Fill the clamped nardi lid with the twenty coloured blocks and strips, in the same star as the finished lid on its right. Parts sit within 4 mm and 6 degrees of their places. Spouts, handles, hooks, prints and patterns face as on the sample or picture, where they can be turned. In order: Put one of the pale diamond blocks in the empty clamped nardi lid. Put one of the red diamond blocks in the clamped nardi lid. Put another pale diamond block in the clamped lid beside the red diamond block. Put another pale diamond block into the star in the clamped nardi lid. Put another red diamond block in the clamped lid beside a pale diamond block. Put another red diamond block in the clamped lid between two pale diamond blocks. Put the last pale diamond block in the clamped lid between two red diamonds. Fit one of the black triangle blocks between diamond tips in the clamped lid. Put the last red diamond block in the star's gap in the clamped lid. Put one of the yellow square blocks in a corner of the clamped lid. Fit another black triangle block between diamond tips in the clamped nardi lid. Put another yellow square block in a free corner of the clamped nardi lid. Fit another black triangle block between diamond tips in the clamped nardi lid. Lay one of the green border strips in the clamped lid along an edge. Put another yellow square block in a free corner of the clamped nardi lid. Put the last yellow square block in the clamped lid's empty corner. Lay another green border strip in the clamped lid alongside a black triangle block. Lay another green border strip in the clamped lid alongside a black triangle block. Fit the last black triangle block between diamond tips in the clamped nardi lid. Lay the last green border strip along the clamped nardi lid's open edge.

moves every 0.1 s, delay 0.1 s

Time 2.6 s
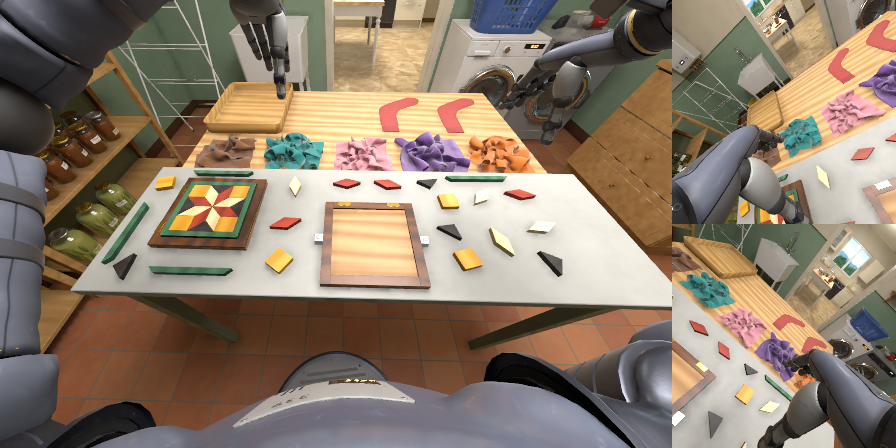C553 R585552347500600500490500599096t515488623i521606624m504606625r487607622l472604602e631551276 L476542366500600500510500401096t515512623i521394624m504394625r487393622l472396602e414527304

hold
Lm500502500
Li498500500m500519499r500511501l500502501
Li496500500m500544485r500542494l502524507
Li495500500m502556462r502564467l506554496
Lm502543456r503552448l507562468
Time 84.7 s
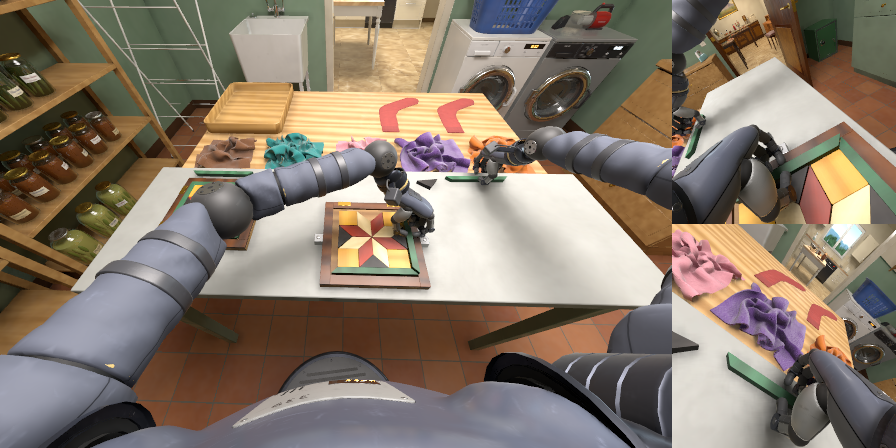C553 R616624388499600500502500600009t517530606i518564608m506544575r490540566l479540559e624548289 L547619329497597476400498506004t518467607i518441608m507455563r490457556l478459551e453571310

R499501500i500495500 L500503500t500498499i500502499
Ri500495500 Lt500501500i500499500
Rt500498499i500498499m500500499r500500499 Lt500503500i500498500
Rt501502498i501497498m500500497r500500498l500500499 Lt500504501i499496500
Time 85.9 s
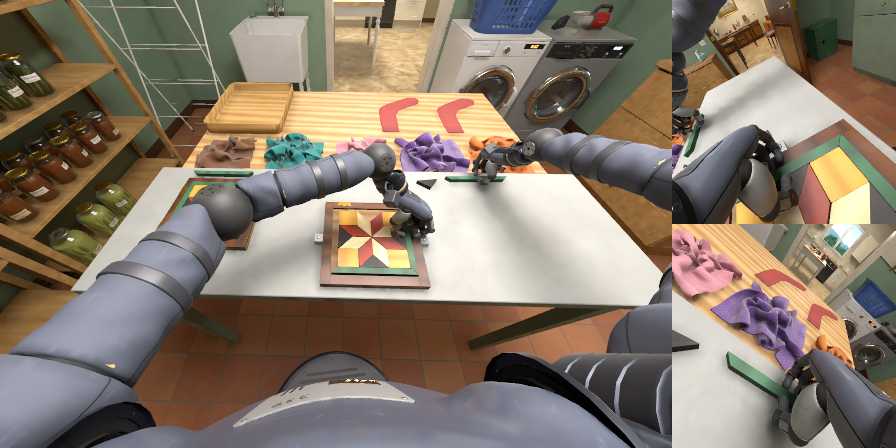C553 R616624388499600500502500600004t518533606i518559608m506544568r491540560l479540554e624548290 L547621329497597476400498506010t518471606i517435608m507456572r490459563l479461557e453572310

R497487498500499500500t500506497m500500497r500501498l500501498 L496487501500499500500t498511501i498488499r500500502
R492484496500497500500 L492484503501498500500t497515507i498480509
R483482492500494501500 L483483507502495500500t498517514i498482516e481488505
R474483488500491501500m500501498r499501499l500501499 L474484512502492500500t499516515e469486504
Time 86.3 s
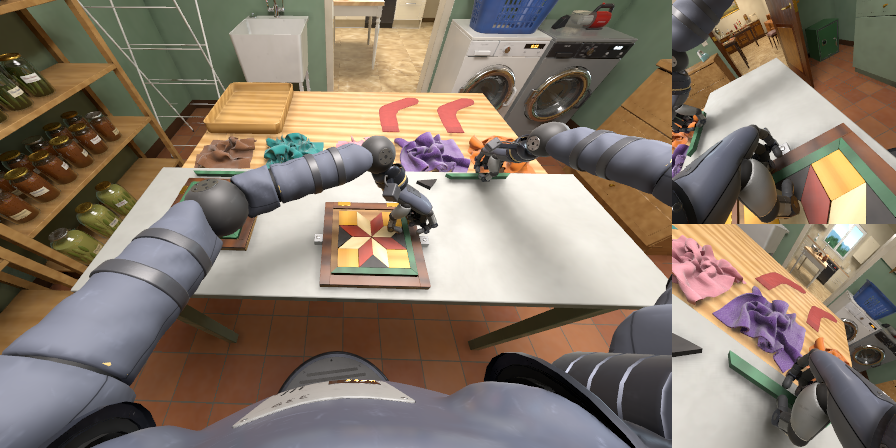C553 R614620388499600500500500600004t518533606i518559608m507544564r491541558l479541552e624547288 L545616329497597477400498505025t516480608i516424610m507456574r490460566l478461559e451570311

R465483483500487501500 L463486516503488500500e459489502
R457484479500483501500 L456489519504486500500i500498502e454492499
R452490475500482501500r500501499e505495490 L450494522504484500500e450493495
R449496474500481501500 L448498523504484500500i500498500e452495492
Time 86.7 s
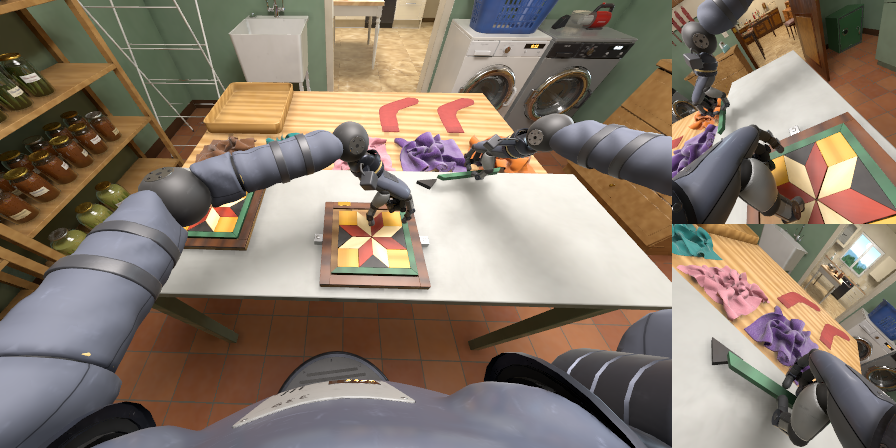C553 R600613381498600500482500598004t518533606i518559608m506545563r490541557l478542551e628545283 L531610336500598481401498488047t515496623i515412624m507456574r490460566l478461559e435565312

R449499475499480501500 L448500524504483501500e454494489
R449500475499480501500 L449500524504483502500e458493487
R449500475499481501500 L449500523504483502500e460493485
R449500474499481501500 L448500523504484502500e465495485
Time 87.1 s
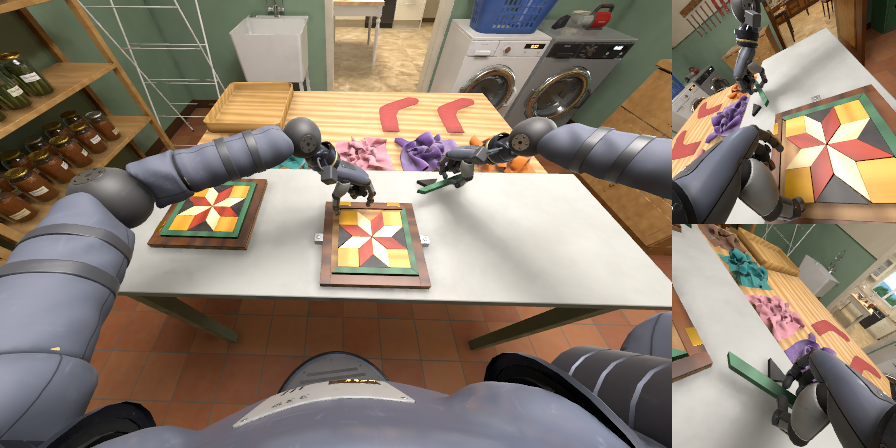C553 R579611370498600499454500589004t518533606i518559608m506545562r490542556l478542551e628543281 L509609347503599488407498464048t515496623i515411624m507456574r490460566l478461559e415562307

R449500474499480501500 L448500523504484502500e467494484
R449500475499480502500 L449499524504483503500
R449500475499481502500 L449500524504483503500
R449500474499481501500 L449500524504483503500
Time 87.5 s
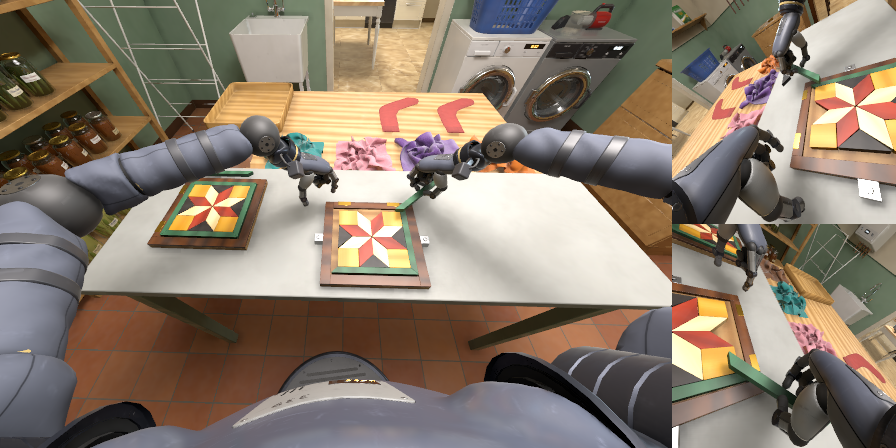C553 R557611359497600497431500572004t518533606i518559608m506545562r490542556l478542551e626543286 L487609357502600495419499442048t515496623i515411624m507456574r490460566l478461559e401559301

R449500474499481501500 L449500523504483503500
R449500475499480501500e482496523 L449500524504484504500
R449500475499480501500e479496525 L449500524503484504500
R449500475499481501500e476497526 L449500524503483504500
